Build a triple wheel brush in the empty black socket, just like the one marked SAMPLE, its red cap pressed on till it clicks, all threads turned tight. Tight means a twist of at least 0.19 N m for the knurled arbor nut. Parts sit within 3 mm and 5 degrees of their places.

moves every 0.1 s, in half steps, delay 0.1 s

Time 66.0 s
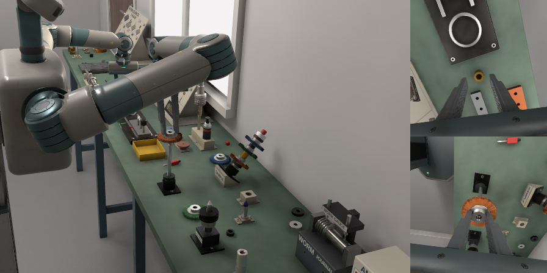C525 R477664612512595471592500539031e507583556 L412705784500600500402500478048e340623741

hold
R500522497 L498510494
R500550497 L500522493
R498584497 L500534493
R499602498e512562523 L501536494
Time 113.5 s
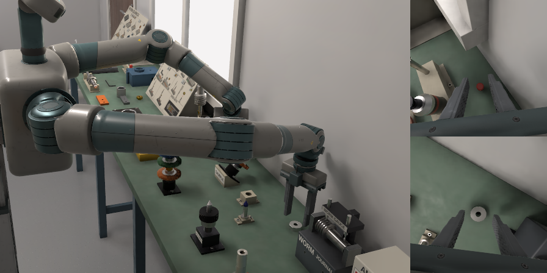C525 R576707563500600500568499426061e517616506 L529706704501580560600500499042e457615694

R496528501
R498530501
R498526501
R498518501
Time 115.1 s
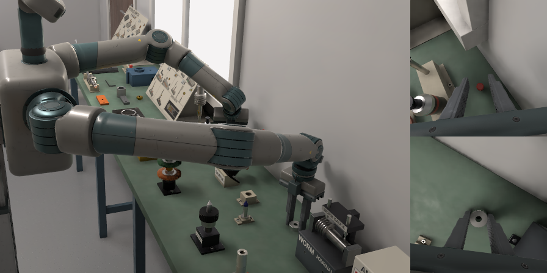C525 R576715564500600500568500426036e517621507 L529706704501580560600500499042e457615694

hold
hold
hold
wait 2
R485480506500492500500
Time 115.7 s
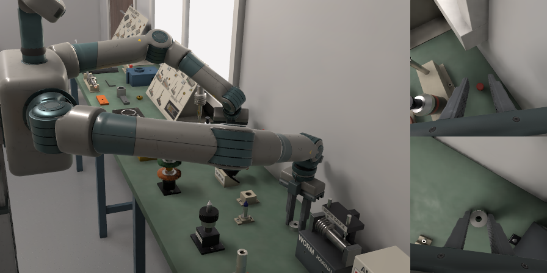C525 R576715564500600500568500426036e517621506 L529706704501580560600500499042e457615694

R470460513500482500500e499472498
R448434524499470498500
R431418532500462500500
R416410538500458500500
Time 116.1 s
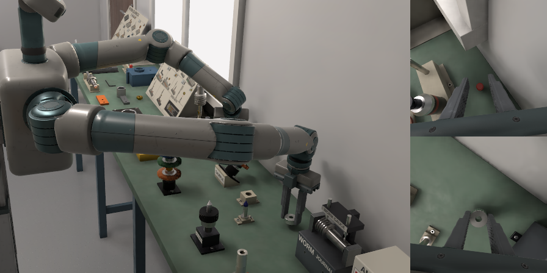C525 R569706567501600500578499437036e516614503 L529706704501580560600500499042e457615693

R410410543501456502500
R405412544498454501500
R404416545498454501500e492452503
R402422546498452501500e493450510
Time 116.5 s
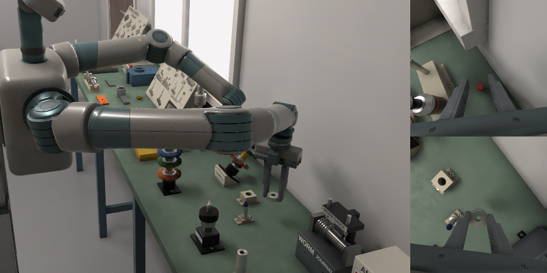C525 R554692574501600500591499460036e514605500 L529706704501580560600500499042e457615693

R399426548500452503500
R396430548500452503500
R394434549501454502500
R394438549501454502500
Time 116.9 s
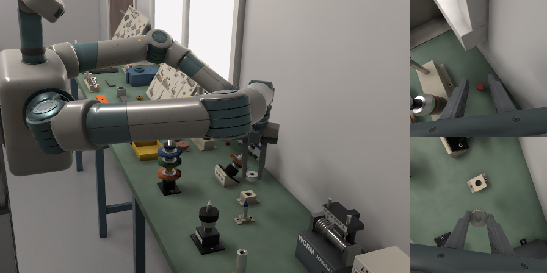C525 R535679583501600500599499490036e513597502 L529706704501580560600500499042e457615693

R393442550500454503500
R393446550498454501500e498466541
R393452550498454501500e498464547
R393456550500454500500e497466550
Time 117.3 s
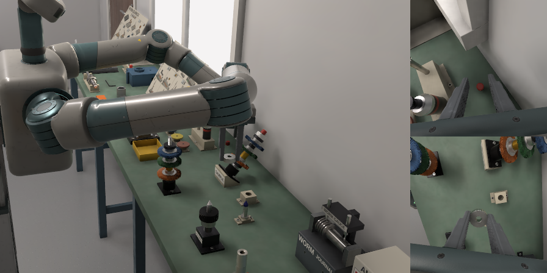C525 R520671591501600500599499514036e512591507 L529706704501580560600500499042e457615693

R393460550501454502500e498472554
R392466549501452502500e498476557
R392470549501452502500
R392478549500454500500
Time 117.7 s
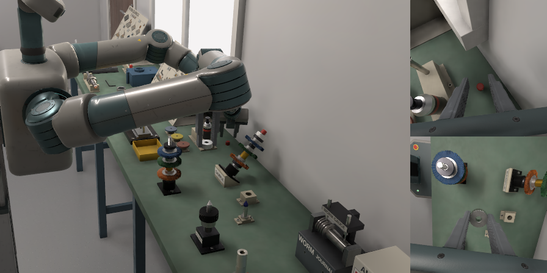C525 R500664601501600500590499544036e512586516 L529706704501580560600500499042e457616693

R394484549500454500500
R396492548498456501500
R402496546498456501500e496492575
R418500537501464502500e495496566
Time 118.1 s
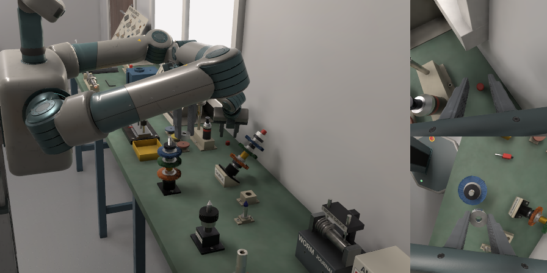C525 R484663609501600500577500564036e511583529 L529706704501580560600500499042e457615693

R438504527501472502500e494498552
R464502515e499504528
R482500506
R493498500500498500500
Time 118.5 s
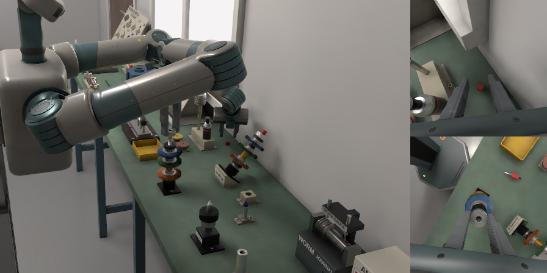C525 R477664612500600500569500573036e510582536 L529706704501580560600500499042e457615693

hold
hold
hold
hold
R499498498
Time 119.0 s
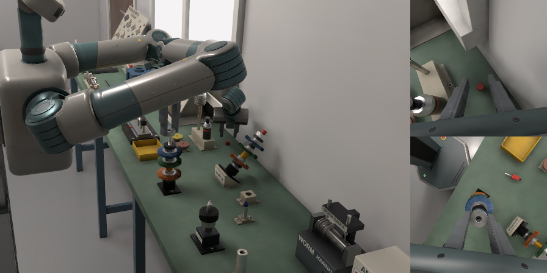C525 R476664612500600500568500573036e510582536 L529706704501580560600500499042e457615693

R500500497
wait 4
R497500500
R497502500
R497506500
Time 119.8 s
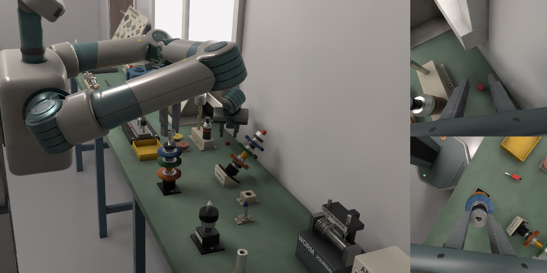C525 R477664612500600500569500573036e511583536 L529706704501580560600500499042e457615693

R499510498
R499512498
R499512498
R497512500
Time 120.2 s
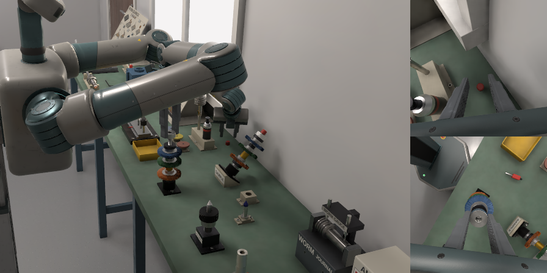C525 R477666612500600500569500573036e511584536 L529706704501580560600500499042e457615693

R497512500
R497512500
R499512498
R499512498
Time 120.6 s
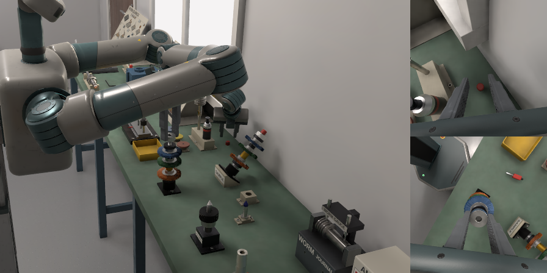C525 R477669612500600500568500573036e512585537 L529706704501580560600500499042e457615693

R499512498
hold
R497502500
hold
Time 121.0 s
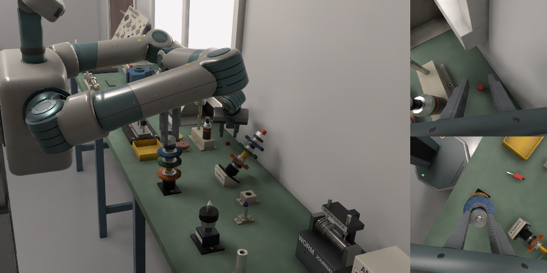C525 R477671612500600500569500573036e512587537 L529706704501580560600500499042e457615693

hold
R497498500500544500500
R497498500500588500500e493480500
R497498500500622500500
R499498498501630502500e484466502
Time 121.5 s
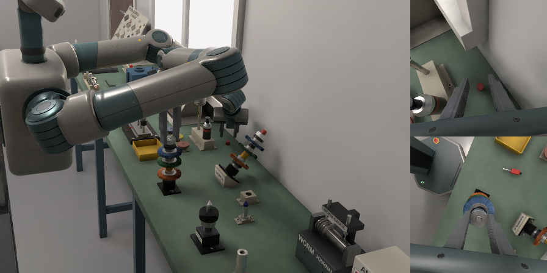C525 R477671612500600500587500549036e511584538 L529706704501580560600500499042e457615693

R499498498500632500500
R499498498500634500500
R497498500500634500500e484464505
R497498500500634500500
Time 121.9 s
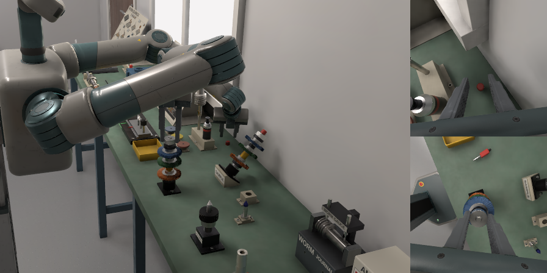C525 R477671612500600500596500473036e508577538 L529706704501580560600500499042e457615693

R497498500500634500500
R499498498500634500500e478460507
R499498498500634500500
R498498497500634500500
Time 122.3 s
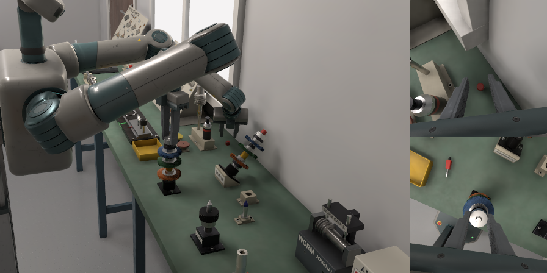C525 R477671612500600500548500413036e504569539 L529706704501580560600500499042e457615693

R496498498500634500500e470454513
R496498498500634500500
R497498500500634500500
R499498498500626500500e463456518
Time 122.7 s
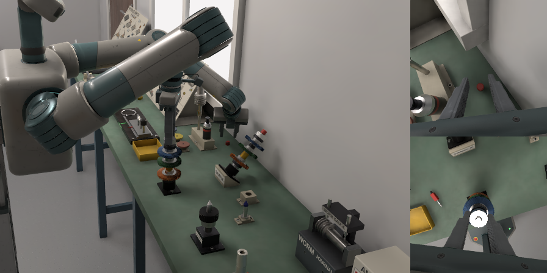C525 R477671612500600500472500404036e498561542 L529706704501580560600500499042e457615693

R499498498500590500500
R499498498500548500500
hold
hold
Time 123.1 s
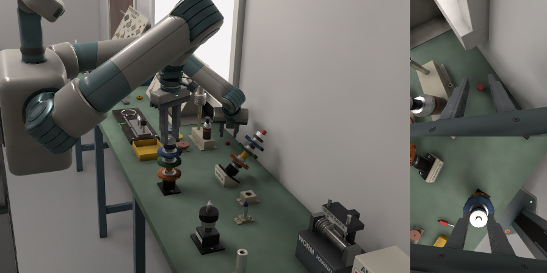C525 R477671612500600500430500429036e494556544 L529706704501580560600500499042e457616693

hold
hold
R498498497500456500512
R498498497500410500500
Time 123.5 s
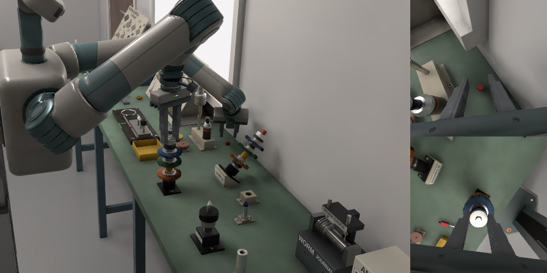C525 R477671612500600500433500426042e495557543 L529706704501580560600500499042e457615693

R499498498500376500500e542554483
R499500498500368500500
R499500498500366500500
R497500500499364498500e536554491
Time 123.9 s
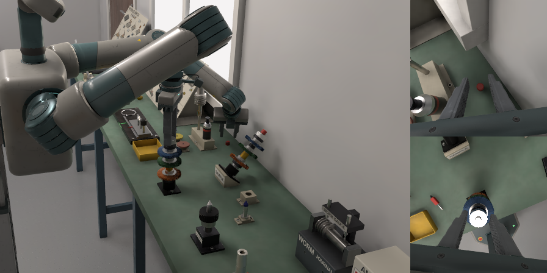C525 R477671612500600500512500401048e501566540 L529706704501580560600500499042e457616693

R497500500499364498500
R497498500500364500500e528548494
R497498500500364500500
R499498498500364500500
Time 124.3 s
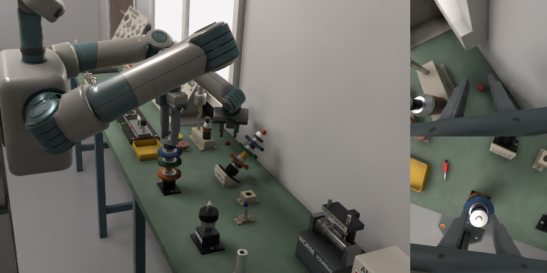C525 R477671612500600500573500432048e506574538 L529706704501580560600500499042e457615693

R499500498500364500500e522544493
R499500498500364500500
R497500500500364500500
R497498500502364499500e518540497
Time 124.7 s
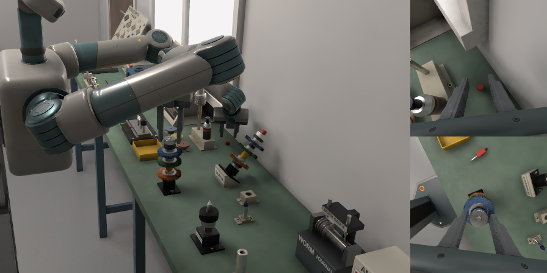C525 R477671612500600500600500506048e510581537 L529706704501580560600500499042e457615693

R499498498502366499500
R499498498502366499500
R499498498499364498500e514538499
R499500498499364498500
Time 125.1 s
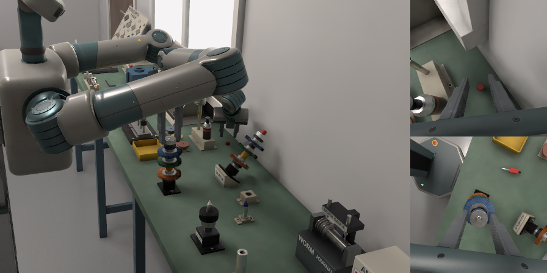C525 R477671612500600500565500576048e512588537 L529706704501580560600500499042e457615693

R497498500500364500500
R497500500500364500500e512536499
R497498500500364500500
R497498500502364499500
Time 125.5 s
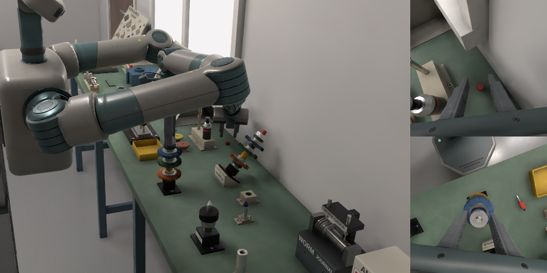C525 R477671612500600500490500600048e514593537 L529706704501580560600500499042e457615693

R497498500500364500500e508532501
R499500498500364500500
R499500498500364500500
R497500500500364500500e507530502
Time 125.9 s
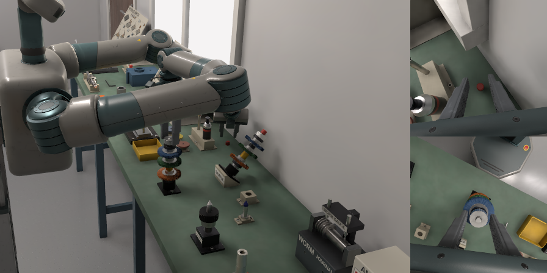C525 R477671612500600500421500562048e515598537 L529706704501580560600500499042e457615693

R499498498500364500500
R497498500502372499500
R497498500500410500500
R499498498500460500460
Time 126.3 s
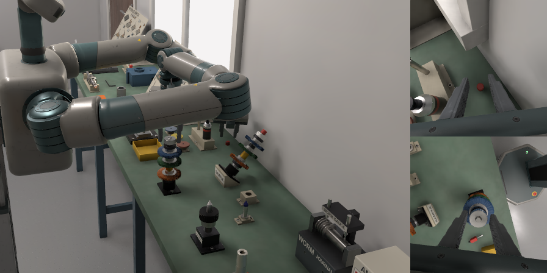C525 R477671612500600500400500493048e516603538 L529706704501580560600500499042e457615693

R499500498500526500460e499494498
R499500498500580500460
R496498498500614500500
R497498500500628500500e494476499
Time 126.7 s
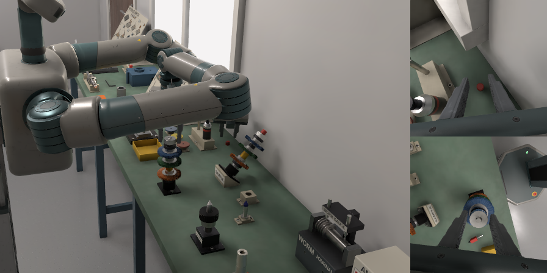C525 R477671612500600500403500524048e516601537 L529706704501580560600500499042e457615693

R497498500500630500500
R497498500500632500460
R497498500500632500500e493474500
R499498498500632500500
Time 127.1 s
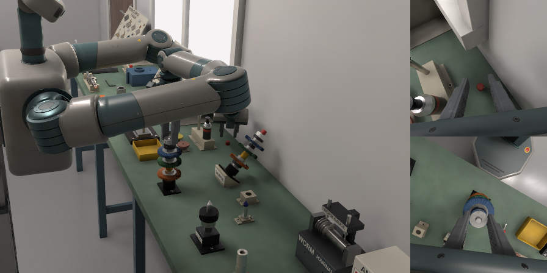C525 R477671612500600500448500585037e515596537 L529706704501580560600500499042e457615693

R499498498500630500500
R499498498500630500500e492474499
R499498498500630500500
R497498500499632498500
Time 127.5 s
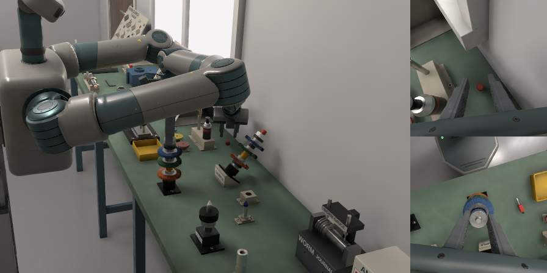C525 R477671612500600500522500597037e513591537 L529706704501580560600500499042e457616693

R497498500499632498500e491470504
R497498500500632500500
R498498497500632500500e488466501
R498498497500632500500
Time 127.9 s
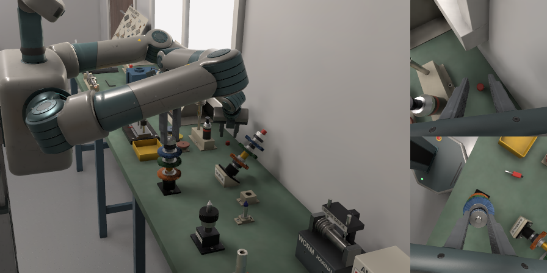C525 R477671612500600500589500545037e512585537 L529706704501580560600500499042e457615693

R498498497500630500500
R499498498500630500500e485466504
R499498498498630501500
R499498498498632501500
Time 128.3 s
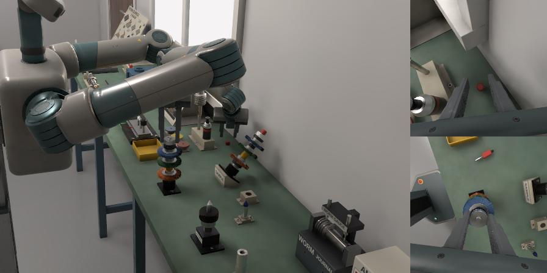C525 R477671612500600500598500479037e509579538 L529706704501580560600500499042e457615693

R498498497498632501500e480464507
R496498498500632500500
R496498498500632500500
R496498498500632500500e477460510
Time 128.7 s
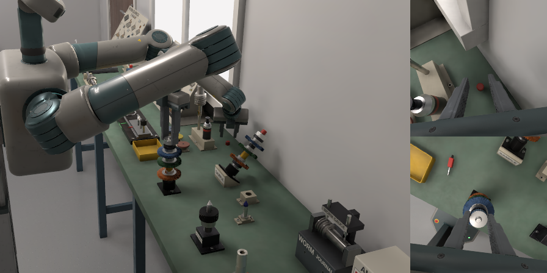C525 R477671612500600500555500416037e505572539 L529706704501580560600500499042e457616693

R499498498500630500500
R499498498501630502500e471456512
R499498498501630502500
R499498498500632500500
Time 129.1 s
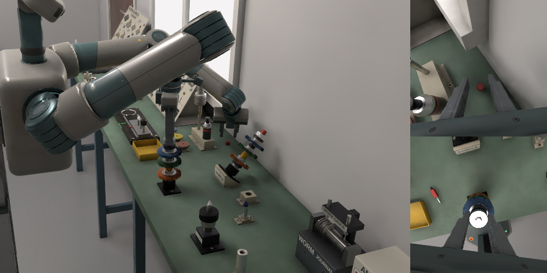C525 R477671612500600500481500402037e500564541 L529706704501580560600500499042e457615693

R497498500500632500500
R497498500500624500500e463456520
R497498500500588500500
hold
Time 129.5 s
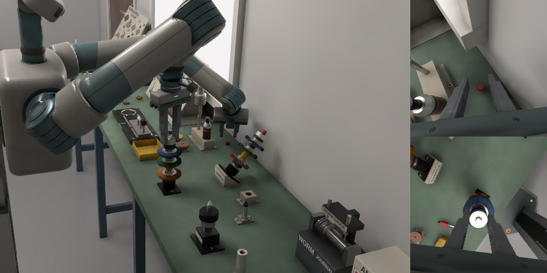C525 R477672612500600500421500438037e494556544 L529706704501580560600500499042e457615693

R499498498500516500500
hold
hold
hold
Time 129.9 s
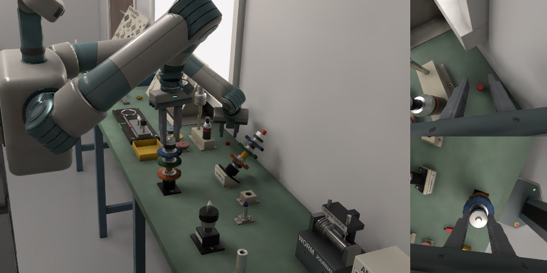C525 R477672612500600500417500444037e493556544 L529706704501580560600500499042e457615693

R496498498500456500511
R496498498500414500500
R498498497500382500500e542552483
R500500497500372500500
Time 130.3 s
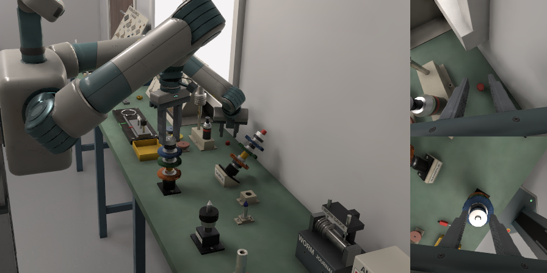C525 R477671612500600500444500417048e497560542 L529706704501580560600500499042e457615693

R499500498500370500500
R497498500500368500500e536552488
R497498500502368499500
R499498498502370499500
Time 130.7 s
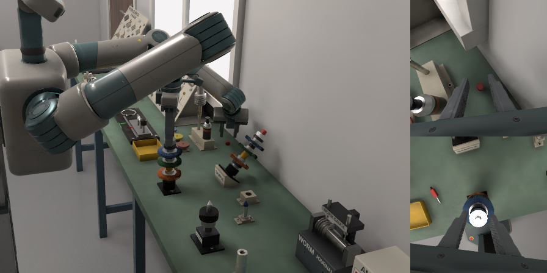C525 R477671612500600500519500402048e503569540 L529706704501580560600500499042e457615693

R499500498500370500500e527548492
R499500498499370498500
R499500498499370498500
R497498500500370500500e522544496
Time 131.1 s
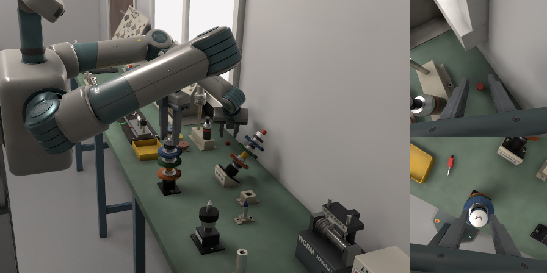C525 R477672612500600500582500443048e507576538 L529706704501580560600500499042e457615693

R499498498500368500500
R497498500500368500500
R497498500500368500500e516540498
R499500498502370499500
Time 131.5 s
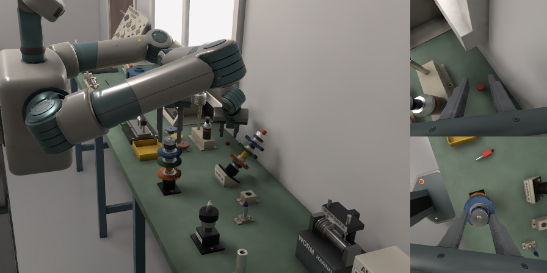C525 R477671612500600500599500517048e511583537 L529706704501580560600500499042e457615693

R499500498502370499500
R499498498502370499500e512534499
R497498500499370498500
R497498500499370498500
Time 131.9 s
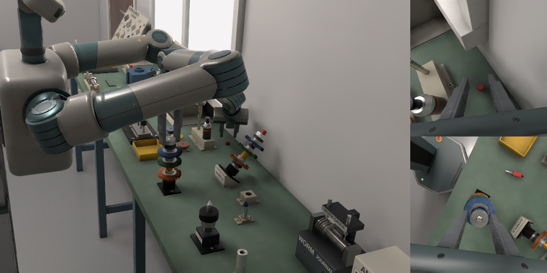C525 R477671612500600500559500581048e513588537 L529706704501580560600500499042e457615693

R497500500500368500500
R499500498500368500500e510534500
R499500498500370500500
R499498498502370499500
